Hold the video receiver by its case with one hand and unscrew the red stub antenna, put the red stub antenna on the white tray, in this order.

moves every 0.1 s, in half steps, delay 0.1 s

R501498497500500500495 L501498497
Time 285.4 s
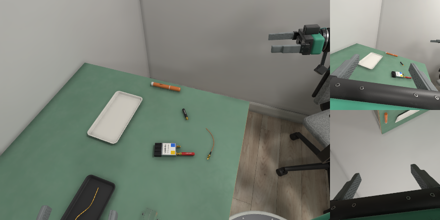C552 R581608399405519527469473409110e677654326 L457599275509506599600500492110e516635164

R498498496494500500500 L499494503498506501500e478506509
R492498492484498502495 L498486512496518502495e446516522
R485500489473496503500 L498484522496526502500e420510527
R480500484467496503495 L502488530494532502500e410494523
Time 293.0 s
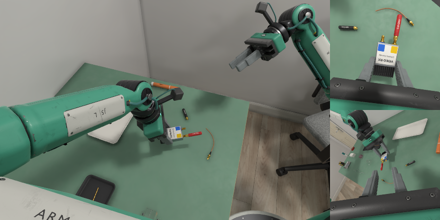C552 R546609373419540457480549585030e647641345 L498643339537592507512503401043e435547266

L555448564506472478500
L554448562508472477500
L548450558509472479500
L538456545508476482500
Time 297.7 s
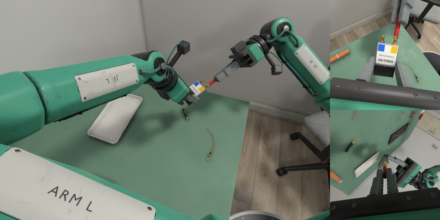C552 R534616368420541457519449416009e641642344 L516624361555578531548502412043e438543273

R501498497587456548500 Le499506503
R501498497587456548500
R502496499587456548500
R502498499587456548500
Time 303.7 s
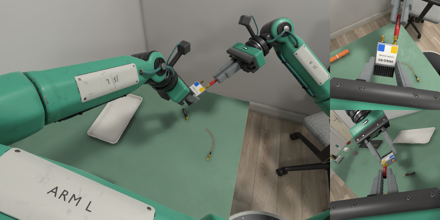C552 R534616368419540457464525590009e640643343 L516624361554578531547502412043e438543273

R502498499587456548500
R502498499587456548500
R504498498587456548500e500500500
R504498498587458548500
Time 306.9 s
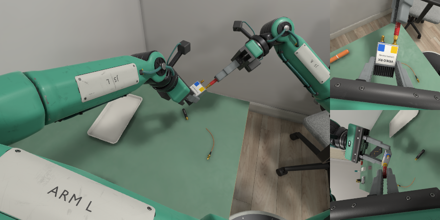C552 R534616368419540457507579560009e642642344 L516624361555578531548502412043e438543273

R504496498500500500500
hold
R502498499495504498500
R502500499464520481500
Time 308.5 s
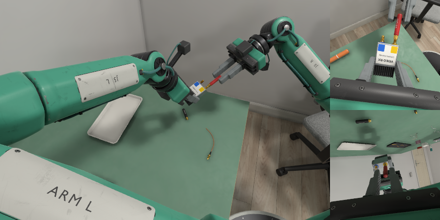C552 R534616368420541457542487410020e642642344 L516624361555578531547502412043e438543273

R504498498413544452500e495502498
R502498499413544452500
R501498497413544452500
R501498497413544452500
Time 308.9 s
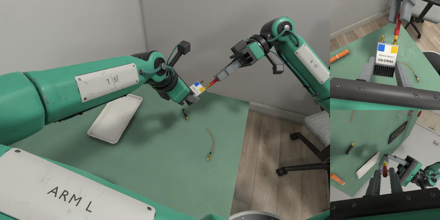C552 R534616368419540457497424435020e641642344 L516624361555578531547502412043e438543273

R502498499413544454500e495502498
R502498499413544454500
R501498497413544452500
R503498497413544452500e495500498
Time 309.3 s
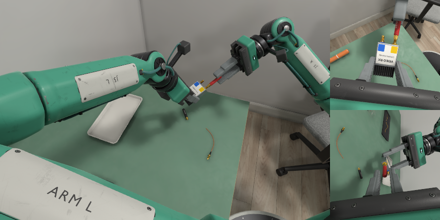C552 R534616368419540457454411503020e641642344 L516624361555578531547502412043e438543273

R504498498413544452500
R502498499413544452500
R502498499413542454500e496500500
R501498497413542454500
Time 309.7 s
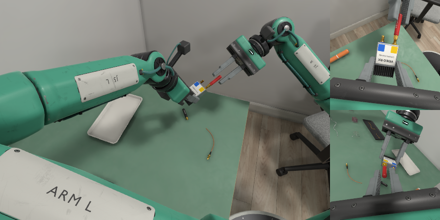C552 R534616368419540457442457569020e641642344 L516624361555578531547502412043e438543273

R501498497413544452500
R504498498413544452500e495502498
R504498498419540456500
R501498497450524473500
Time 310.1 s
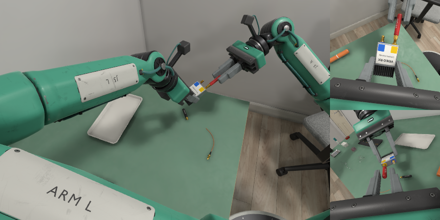C552 R534616368419540457468531589020e641643343 L516624361555578531547502412043e438543273

R502498499483508490500
hold
R504498498501500502480
hold
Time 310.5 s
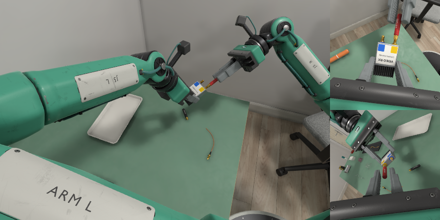C552 R534616368420540456483554582020e640643343 L516624361555578531547502412043e438543273

hold
hold
R502498499508496503500
R502498499538482519500
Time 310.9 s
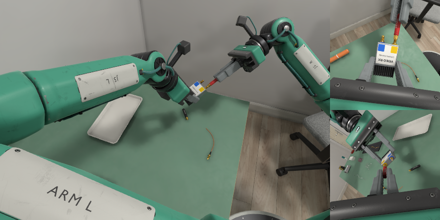C552 R534616368419540457482553583008e640643343 L516624361554578531547502412043e438543273

R501498497570466538500
R503498497585458547500e497500499
R502498499587456548500
R502500499587456548500
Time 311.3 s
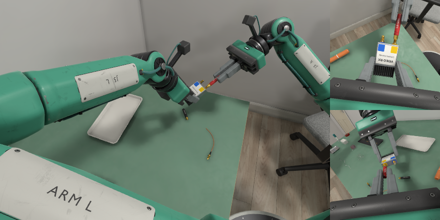C552 R534615368419540457455506589008e641643343 L516624361554578531547502412043e438543273

R502498499587458548500e498500501
R502498499587458548500
R501498497587456548500
R502498499587456548500
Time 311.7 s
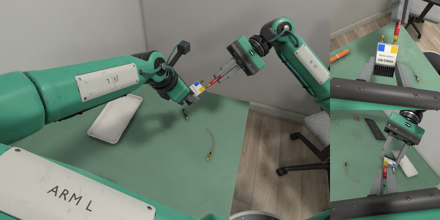C552 R534616368419540456441437550008e641642344 L516624361554578531548502412043e438543273

R502498499587458548500e497500499
R502498499587458548500
R501498497588456550500
R502498499588456550500e497500499
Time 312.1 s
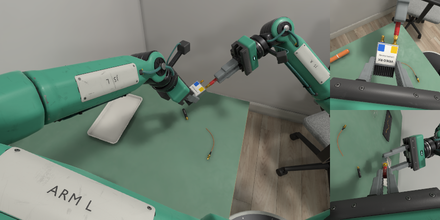C552 R534616368420540456471409469008e642642344 L516624361554578532548502412043e438543273

R502498499587456548500
R501498497587456548500
R501498497587456548500
R501496497587456548500e496502500
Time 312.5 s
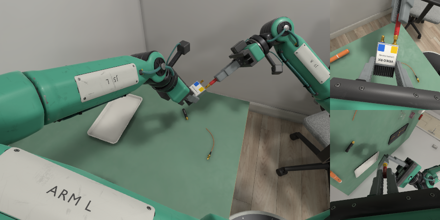C552 R534616368420541456513441421008e642642344 L516624361554578531548502412043e438543273

R502496499585456549500
R501498497585456549500
R501498497587456548500
R501498497588456550500e495500498
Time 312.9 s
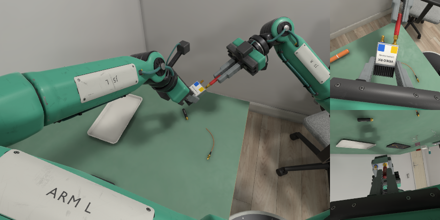C552 R534616368420541457552511415008e642642344 L516624361555578531548502412043e438543273

R502498499587456548500
R502498499587456548500
R502498499587456548500e496500502
R504496498587456548500
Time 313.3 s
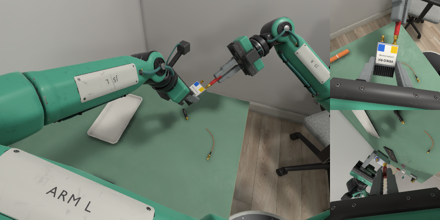C552 R534616368419540457556575466008e642642344 L516624361555578531547502412043e438543273

R504496498587456548500
R504496498587456548500e496498500
R504498498581458544500
R504498498550474527500
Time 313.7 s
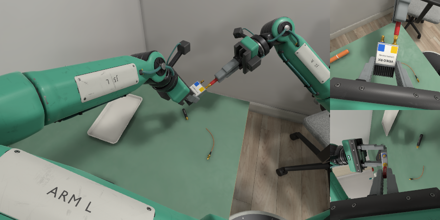C552 R534615368419540457524589539008e642642344 L516624361555578531547502412043e438543273

hold
R504498498503498501500
hold
hold
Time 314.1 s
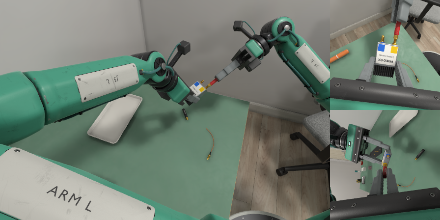C552 R534615368419540457508580560008e642642344 L516624361555578531547502412043e438543273

R504498498500500500512
hold
hold
hold
R502498499495502498500
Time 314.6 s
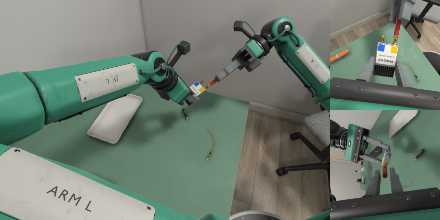C552 R534615368419540457508580560020e642642344 L516624361555578531547502412043e438543273

R502498499467516483500
R502498499439530467500
R504498498427536459500e496500500
R504498498427538459500
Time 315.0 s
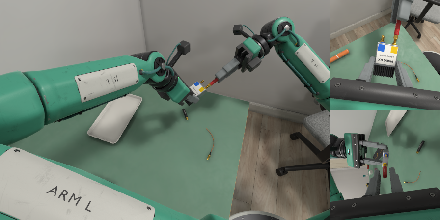C552 R534615368419540456525590537020e643641344 L516624361555578531547502412043e438543273

R501498497427538459500
R501498497425538460500e496500500
R502498499425538460500
R504498498425538460500
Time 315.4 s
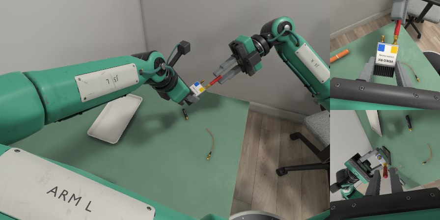C552 R534616368419540457556576466020e642642344 L516624361555578531547502412043e438543273

R504496498425538460500e496500500
R501498497430534462500
R501498497458520477500
R502498499486508493500
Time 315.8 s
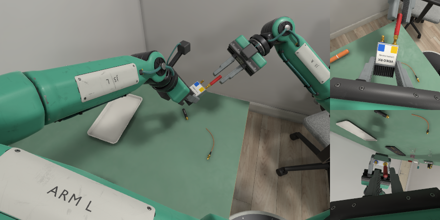C552 R534616368419540456556528422020e642642344 L516624361555578531547502412043e438543273

hold
R503498497500500500480
hold
hold
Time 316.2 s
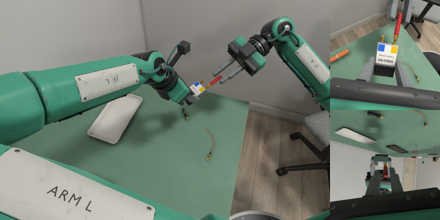C552 R534615368419540457555525420009e642642344 L516624361555578531547502412043e438543273

R502498499
R502498499506496504500
R502498499534484518500
R502498499561470533500
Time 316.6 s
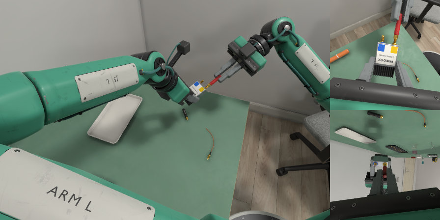C552 R534615368419540456556527422009e642642344 L516624361554578531548502412043e438543273

R502498499573464539500e496500500
R502498499573462541500
R504498498576462542500
R504496500576464542500
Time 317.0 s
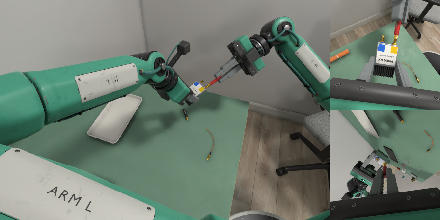C552 R534615368420540456557574463009e642642344 L516624361554578531548502412043e438543273

R504496500575462540500e498500501
R505496502575462540500
R505496502574462543500 L501498497
R506496500571466540500
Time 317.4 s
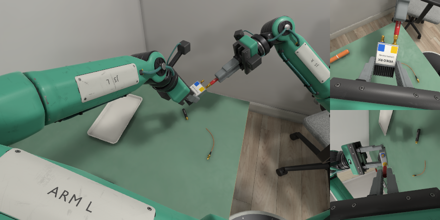C552 R535615369420540456527590535009e643641345 L516624361555578531548502412043e438543273

R506498498544480523500
R504498498514492507500
hold
hold
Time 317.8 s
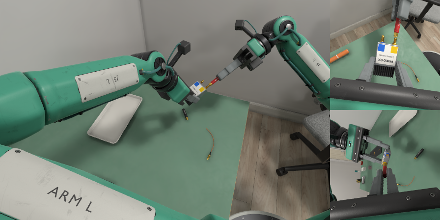C552 R535615369420540456508580560009e643641345 L516624361555578531547502412043e438543273

R513492505
R526486511 L500500496501500502500
R534482514e512496504 L494510485499508507500
R534482514 L484522472496514512500
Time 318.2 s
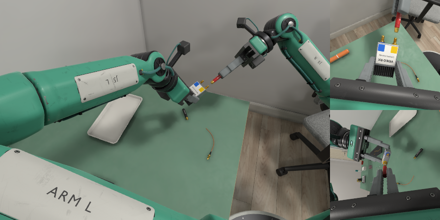C552 R538614370420540457508580560009e645640346 L516624361554578531547502412043e438543273

R519490509498500501500 L470532458495520515500
R501496502496502500500 L461536447494524518500
R488498496493502499500 L453540439494524518500
R482500494493502499500 L451540436492524518500
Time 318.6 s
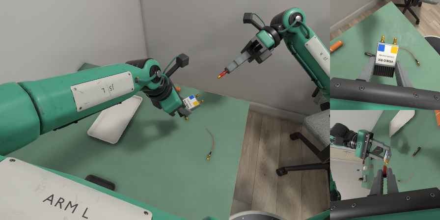C552 R541612373419539456508581557009e645640346 L508633351548585520531504405043e436546268

R481500495494504500500 L452542438493526520500e488518477
R478500494494504500500 L456548441493526520500
R476500495493502499500 L461558447495524519500
R474500496491502499500 L466564456495524519500
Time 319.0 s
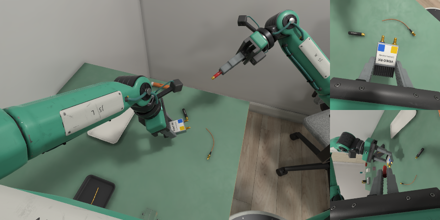C552 R536612372419537456510584553009e642640346 L497643338538592508512503401043e434549263

R475500497492504501500 L476560469493524520500
R475500497494504500500 L487548484494522518500
R477500497494504500500 L495532493498514510500
R476498495494504500500 L500520496
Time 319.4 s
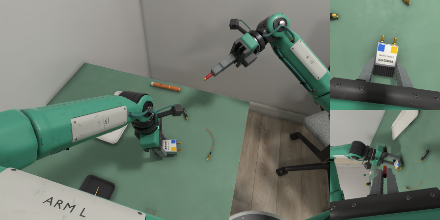C552 R530613372418535455511587547009e637640345 L492656333526597498495500400043e436549271

R474498494493502499500
R474500496493502499500 L501500497500498500527
R476500495492504501500
R476500495492504501500
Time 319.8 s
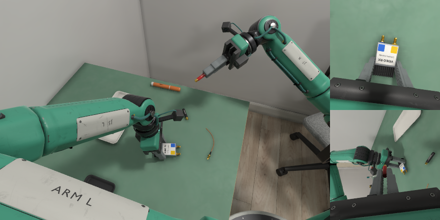C552 R524613371417533455513590543009e634639345 L492658332526597498495500400051e436549272

R475500497493502499500
R475498497493502499500e472498496 L502494499
R476498495493504499500 L503474503502494495500
R476500495494504500500 L505450507504488488500
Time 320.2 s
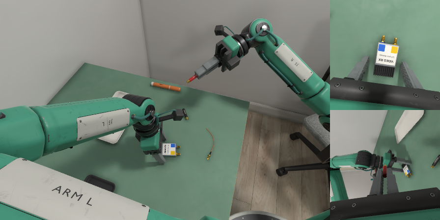C552 R518613370416531455514592537009e629639344 L492658333526597498495500400070e436549271

R475498493494502500500 L501430513506482482500
R475500493491502499500 L498420522506480478494
R475500493491504499500 L495416530506480478500
R475502493494504500500 L495414535504478479494
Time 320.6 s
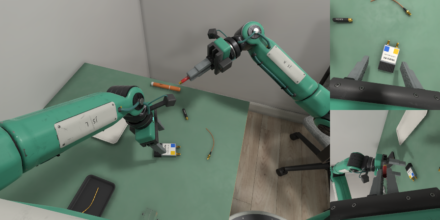C552 R512614369415528455515594531009e625639343 L492644336538592506507503400064e432551259

R478502494494504500500 L495416539504478479500
R477502492493502499500 L496418543506480478494
R476500490491502499500 L495420545506480478500
R479500491492504501500 L497422549506478478494e498504494
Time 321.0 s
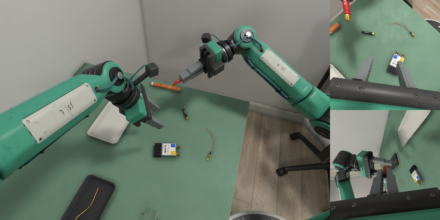C552 R506614368415526455516595525009e621639341 L490626345551585516524504403052e431552252

R486502493494504500500 L503428553506478478500
R491500493496502500500 L507440553506480478494
R496498495 L516464548505482481500
L521490535505484485500
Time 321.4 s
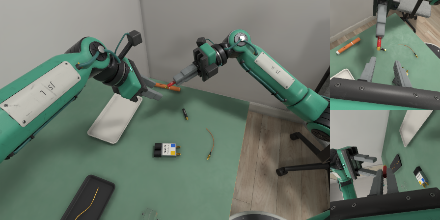C552 R502615366414524456517597520009e619639340 L490610356561574528540503408040e431552252

L516500517503490492500
hold
L504498498502500499500
hold
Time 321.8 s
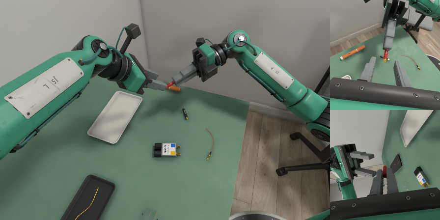C552 R502615366414524456517597520009e618639340 L493609361564569535547501412040e431552254

hold
R502498499 L514508503500500500495
L525518507500500500490
L528522510
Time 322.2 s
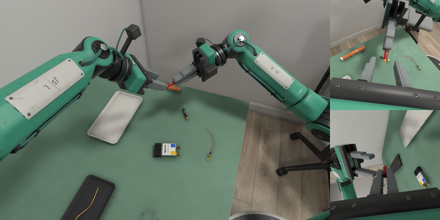C552 R502615366414524456517597520009e618639340 L494610362564569535547501412036e432552255

L525520509501500502494
L520514507
L515510505
L509504501502502499500
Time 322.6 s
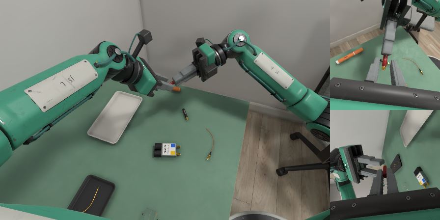C552 R502615366414524456517597520009e618639340 L499615364564569535547502412024e433550261

hold
L502498499500500500500
L502498499500500500476
hold
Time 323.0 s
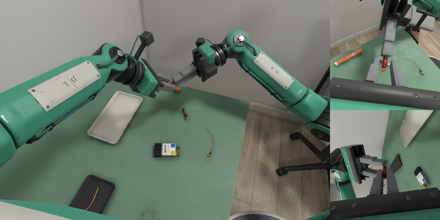C552 R502615366414524456517597520009e618639340 L500616364564568535546502411022e433551262

hold
hold
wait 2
R504498498500500500515
hold
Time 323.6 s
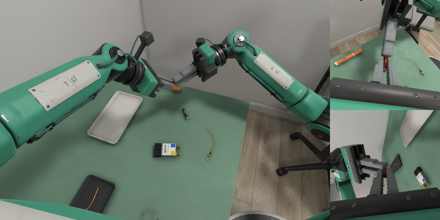C552 R502615366414524456517597520009e618639340 L500616365564568535546502411009e433551262

hold
hold
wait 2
R512496502
R528492510
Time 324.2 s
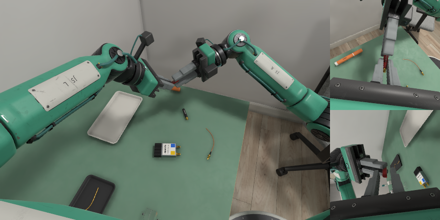C552 R502615366414524456517597520024e618639340 L500616364564568535546502411009e433551262

R549488514500500500516e524506505 L490498498499494503500
R566486513e534510503 L468502496497486503500
R572488507500500500527 L446508495493478505500
R572490500 L425518497492470506500
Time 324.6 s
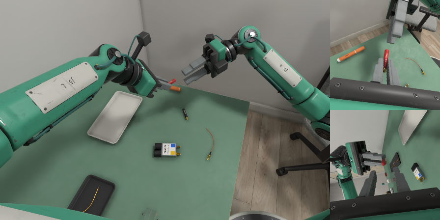C552 R514613370413524456517597520050e627642341 L494617364561570538552501415009e432550258

R564492497498498501516 L418528500492468508500e495508472
R551492498 L416534502492468508500
R532494500 L418540506492468508500
R515496500 L421542507492468508500
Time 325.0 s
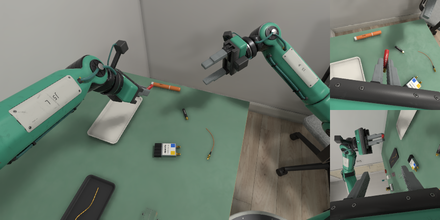C552 R526612370414524456517597519070e635644341 L476623365547575547571499430009e431552253

L424546506492468508500
R501498497 L426550505492468508500
L431552505492468508500
L440554506492468508500
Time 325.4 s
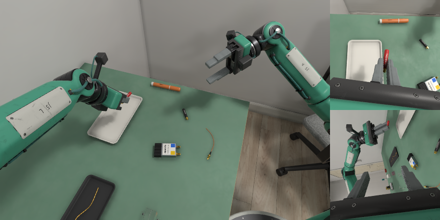C552 R527612370414524455517597519070e636644341 L459635367532580551586499449009e432550256

L452552505492470508500
L470546502493474505500
L485528500495482504500
L497510497
